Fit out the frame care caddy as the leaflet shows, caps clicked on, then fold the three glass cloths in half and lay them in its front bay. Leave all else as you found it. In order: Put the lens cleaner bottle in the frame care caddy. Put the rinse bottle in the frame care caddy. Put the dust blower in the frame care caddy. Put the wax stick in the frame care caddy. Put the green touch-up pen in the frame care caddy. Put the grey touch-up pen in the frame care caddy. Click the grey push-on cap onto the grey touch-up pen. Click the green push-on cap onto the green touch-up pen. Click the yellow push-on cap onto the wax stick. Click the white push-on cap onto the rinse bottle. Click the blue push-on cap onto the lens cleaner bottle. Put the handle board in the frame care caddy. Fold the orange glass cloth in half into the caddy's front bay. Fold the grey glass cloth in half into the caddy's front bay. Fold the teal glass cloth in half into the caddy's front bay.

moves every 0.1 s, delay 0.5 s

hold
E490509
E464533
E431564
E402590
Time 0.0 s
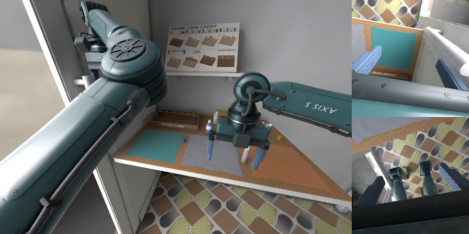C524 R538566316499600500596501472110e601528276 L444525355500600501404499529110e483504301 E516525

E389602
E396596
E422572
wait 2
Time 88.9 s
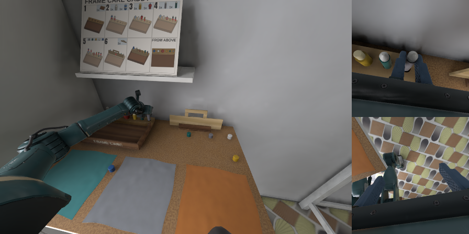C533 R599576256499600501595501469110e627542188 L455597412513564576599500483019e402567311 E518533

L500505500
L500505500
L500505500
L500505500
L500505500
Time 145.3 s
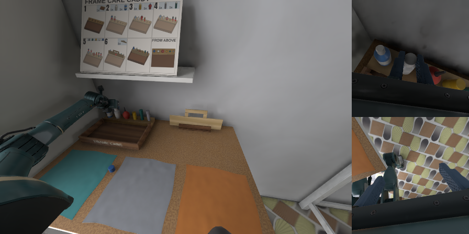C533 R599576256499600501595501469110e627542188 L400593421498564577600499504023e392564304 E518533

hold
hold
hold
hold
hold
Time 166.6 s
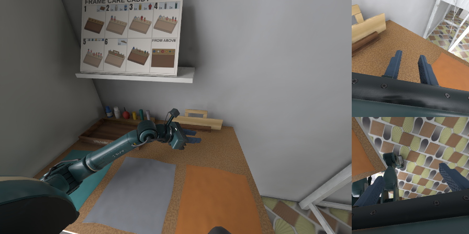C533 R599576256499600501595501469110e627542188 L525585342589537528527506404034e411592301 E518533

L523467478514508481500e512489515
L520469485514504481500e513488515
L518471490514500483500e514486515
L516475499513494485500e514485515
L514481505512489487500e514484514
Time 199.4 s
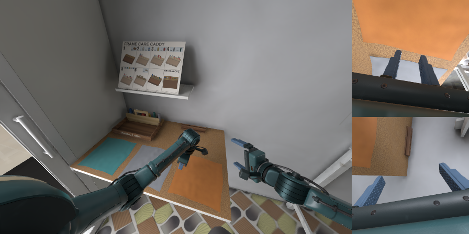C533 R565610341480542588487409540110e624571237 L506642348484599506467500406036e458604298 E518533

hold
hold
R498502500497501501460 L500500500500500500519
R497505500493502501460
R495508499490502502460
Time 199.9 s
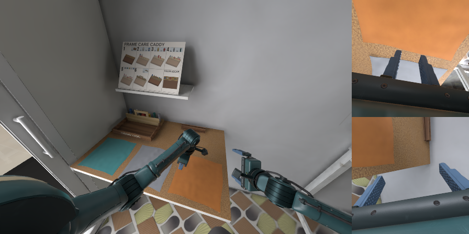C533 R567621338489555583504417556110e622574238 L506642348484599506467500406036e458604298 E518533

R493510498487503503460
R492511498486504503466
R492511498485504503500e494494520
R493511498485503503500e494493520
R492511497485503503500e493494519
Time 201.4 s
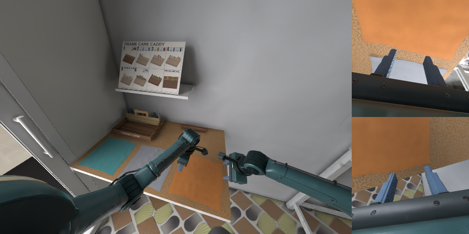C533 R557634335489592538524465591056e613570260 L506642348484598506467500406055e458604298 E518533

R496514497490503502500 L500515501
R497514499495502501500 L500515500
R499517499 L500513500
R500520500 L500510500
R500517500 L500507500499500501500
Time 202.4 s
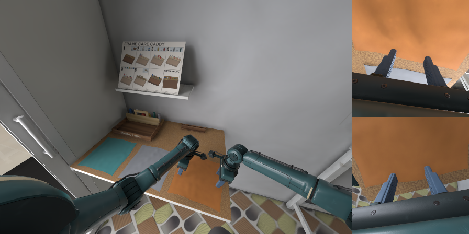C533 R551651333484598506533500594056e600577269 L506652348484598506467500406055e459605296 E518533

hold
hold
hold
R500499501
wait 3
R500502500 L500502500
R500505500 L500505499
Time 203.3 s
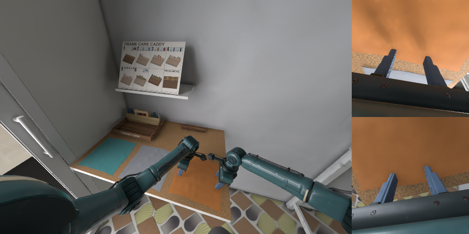C533 R551653333484599506533500594056e600577269 L506653349483598505467499406055e459605296 E518533

R500507500 L500506498
R500507500 L500506499
R500506499 L499506499
R500505499 L499506499
R500505499 L500505500
L500504500
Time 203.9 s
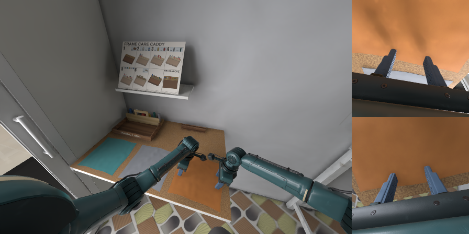C533 R551654333484598506533500594056e599578269 L506654348483598505467499406055e459605296 E518533

L500505500
L500504500
R500504499
L500503500
hold
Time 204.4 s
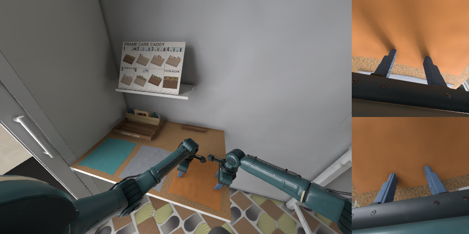C533 R551656334484598506533500594055e598579269 L506656348483598505467499406055e459606296 E518533

R500503499
hold
hold
hold
R500504500
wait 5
R500503499 L500504500
R500503499499500500492 L500504500500500500493
hold
R500504500 L500503500
hold
R500504499500500501496 L500503500500500500495
hold
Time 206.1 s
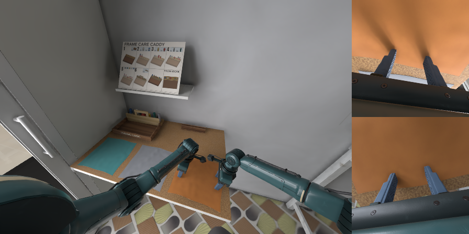C533 R551656333484599506533500594055e598579270 L506656348483598505467499406055e459606295 E518533

hold
hold
R501503499499500500494 L500504500500500500494
hold
hold
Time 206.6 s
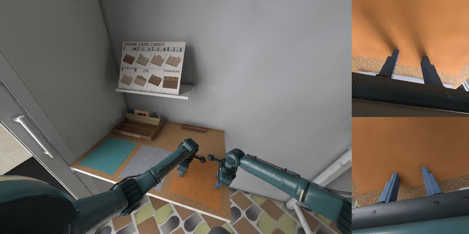C533 R551656334483598506533500594045e598579269 L506656348483598505467499406044e459606295 E518533

R501504499 L500503500
R501504499500500500494 L500503500500500500494
hold
hold
hold
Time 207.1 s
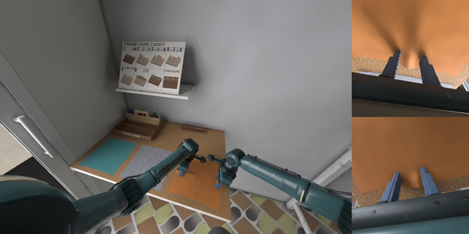C533 R551656333483598506533500594039e598579269 L506656348483598505467499406039e459606295 E518533

R501504499499500500495 L500504501500500500495
hold
R501504500
L499503500
R501504500500500499494 L499503500500500500493
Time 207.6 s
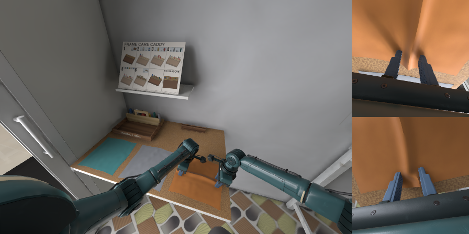C533 R551656333483598506533500594034e599579269 L506656348483598505466499406034e459606295 E518533

hold
R500503499499500500500
L500504501
R501503499500500500495 L500504501500500500495
R501504499500500500500
L499503500
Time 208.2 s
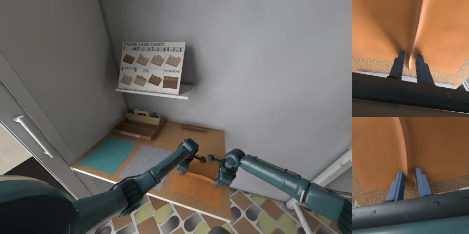C533 R551656333484598506533500594024e598579269 L506656348483598505466500406023e459606295 E518533

hold
R501504500499500500494 L499504500500499500495
hold
R501503500
hold
R501504499500500500493 L500504501500500500493
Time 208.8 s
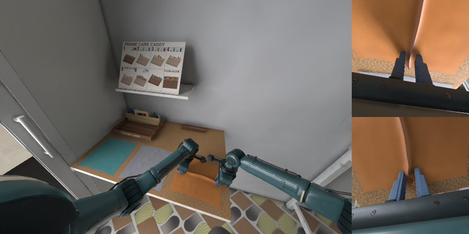C533 R551656333483598506533500594019e598579269 L506656348483598506466500406019e459606295 E518533

R501504499500500500493 L500503501500500500493
hold
L499504500499500501495
hold
R501503499
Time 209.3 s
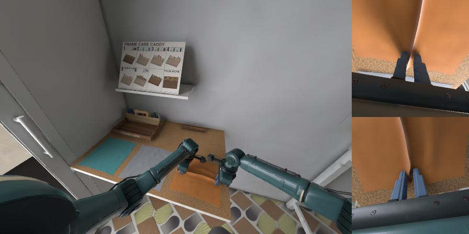C533 R551656334483598506533500594010e598579269 L506656348484598505467500406010e459606295 E518533

L499504499500500500500
R501504499
L499503499
hold
L499504500
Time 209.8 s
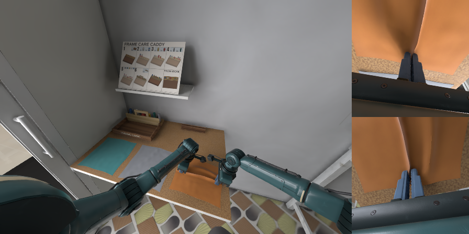C533 R551656333483598506533500594006e598579269 L506656348483598505467499406002e459606295 E518533

hold
hold
hold
hold
hold
hold
L499503499
hold
hold
R501503499 L499504499
hold
hold
R501504499
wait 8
R501503499
hold
R501504499
hold
hold
hold
hold
hold
hold
R501503499
hold
R501504499
hold
hold
hold
hold
hold
hold
R501503499
hold
hold
hold
R501499499501500499500 L499499500501500500500
R501494499502500499500 L499493500502500500500
R501486500504501499495 L500485500504500499500
R501480500505501498500 L500480500505500498500
R501479500506500497500 L500479500506500498500
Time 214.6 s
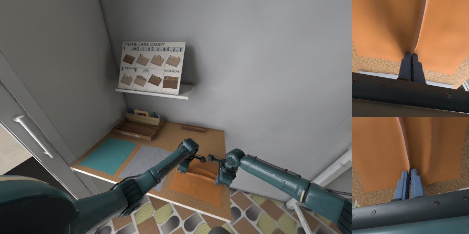C533 R551656333483598506533500594006e598579269 L506656348484598506467500406002e459606295 E518533

R500479500506500498500 L501478501506500498500
R500479500506500498500 L501478500506500498500
R500479500506500498500 L500478500506500498500
R500479500506500498500 L500479501506500498500
R500479500505500498500 L500479501506500498500
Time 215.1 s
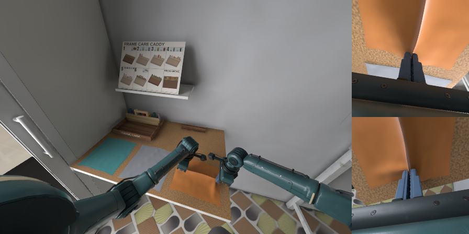C533 R551648333487598514533491594003e603576267 L506648348486598513467508406002e456607294 E518533

R500480501505500498500 L501479501506500498500e494498503
R499481502506500497500 L500480502506500498500
R498481503507501497500 L499481505506501498500
R497482503507502497500 L499482507507502497500
R496482505508503497500 L499483510508503497500
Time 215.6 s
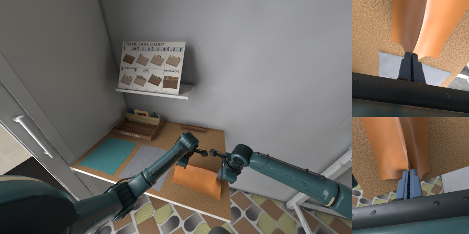C533 R551636333490596525533480592002e608572265 L506636348490597524467520408002e454608293 E518533

R495483506508504496500e499493505 L498484513509505496500
R495484508509505496500 L498484515509506496500
R494485508509505496500 L498485516509506496500
R494485509509506496500 L498486517509505496500
R494486509509506496500 L498486516508505496500
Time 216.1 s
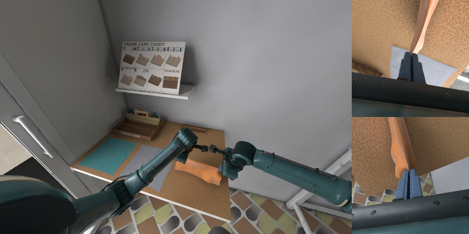C533 R550626334496593537534466588002e609569265 L506626351496593536466533412002e451607295 E518533

R494488508508505496500 L498487515508505496500
R495490506506504497500 L498489513507504497500
R497493505504503498500 L499492509505503498500
R498496504503501498500 L500495505503502499500
R499498502502501499500 L500498502
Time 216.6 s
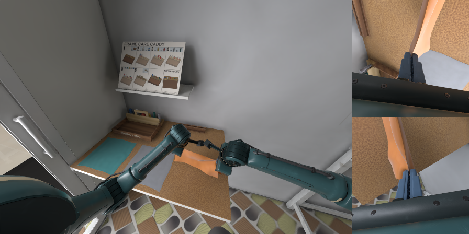C533 R547617339509585553540449576002e606567269 L505617361508585552460551423002e444606297 E518533

L500499501
hold
hold
hold
hold
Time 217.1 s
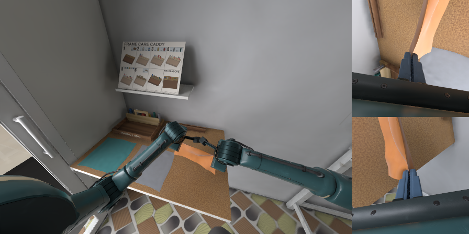C533 R545614341513581557541443571002e603567272 L504614364512581557459557428002e442605297 E518533

hold
R500501499
hold
hold
hold
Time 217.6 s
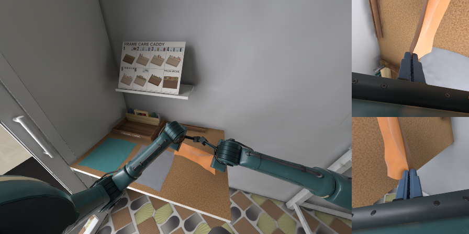C533 R545614341513581557541443571002e603567272 L504614364512581557459556428002e442605297 E518533

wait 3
B503503503
B511509511
B522518522
B530525530
B532527532
B528524529
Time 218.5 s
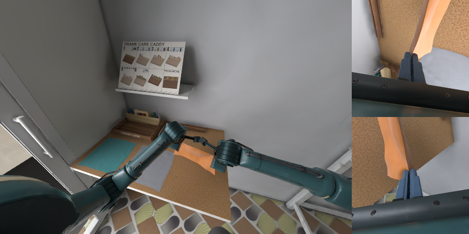C533 R545614341513581557541443571002e603567272 L504614365512581557459557428002e441605298 E518533

B520517521
R501499499 B509508510
L501499498501500500500 B502501502
hold
B501500501
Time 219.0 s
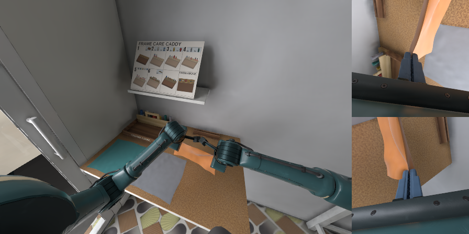C533 R545615341513581557541443571002e603567271 L504614364512581557459556428002e442605297 E518533

B502502503
B503503504
B504504504
L500500500 B505504504
B506504505
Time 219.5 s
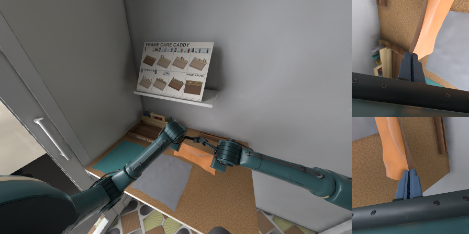C533 R545614341513581557541443571002e603567272 L504614364512581558459557429002e441606297 E518533

B506504506
B506505506
B506506507
B507506507
B508506508
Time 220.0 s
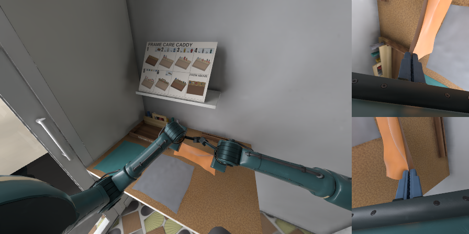C533 R545614341513581557541443571002e603567271 L504614364512581557459557429002e442605297 E518533

B508506508
B508506508
B508507508
B508507508
B508507509
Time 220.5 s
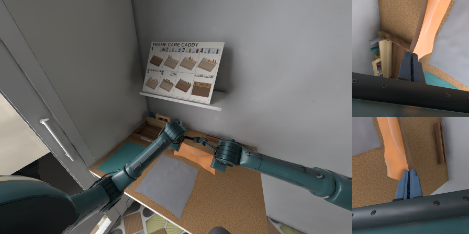C533 R545614341513581557541443571002e603567272 L504614364512581557459557429002e441606297 E518533

B508507509
B509507508
B509506508
B508506508
B507506508
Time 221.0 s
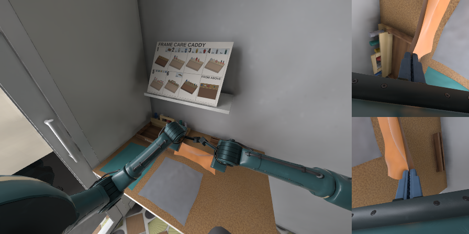C533 R545614341513581557541443571002e603567271 L504614364512581557459557429002e441606297 E518533

B507506508
B507506507
B507506507
B506505506
B506504506
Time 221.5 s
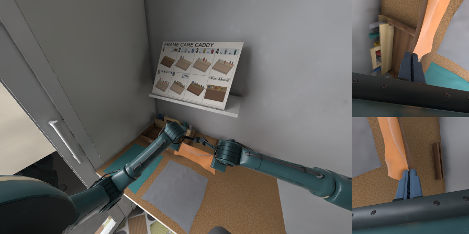C533 R545614341513581557541443571002e603567271 L504614364512581557459557429002e442606297 E518533

B505504505
B504504504
B504503504
B503502503
B502502502
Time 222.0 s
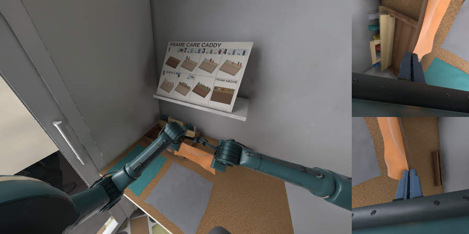C533 R545614341513581557541443571002e603567272 L504614364512581557459557429002e442606297 E518533

B502502502
hold
hold
hold
hold
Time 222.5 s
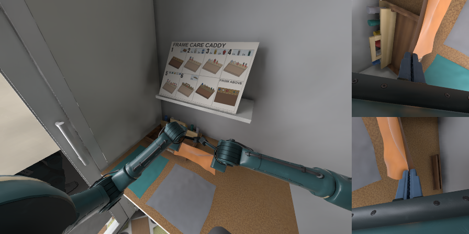C533 R545614341513581557541443571002e603567271 L504614364512581557459557429002e441605297 E518533

hold
hold
hold
hold
hold
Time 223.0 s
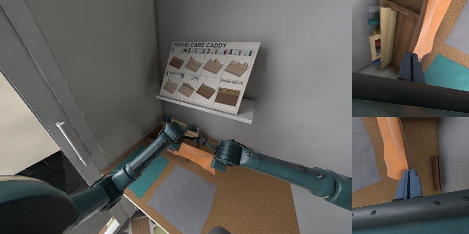C533 R545614341513581557541443571002e603567272 L504614364512581557459557429002e441606297 E518533

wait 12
E497514
E491541
E483574
E478600
E476609
E478599
E484570
hold
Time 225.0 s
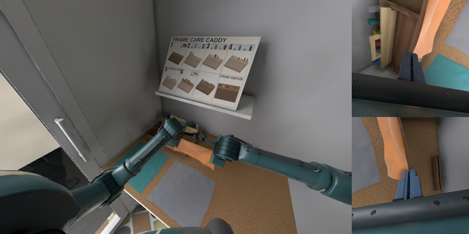C538 R543612343512581558540443572002e602565274 L502612365511581558460557428002e440604297 E517538

hold
hold
hold
hold
hold
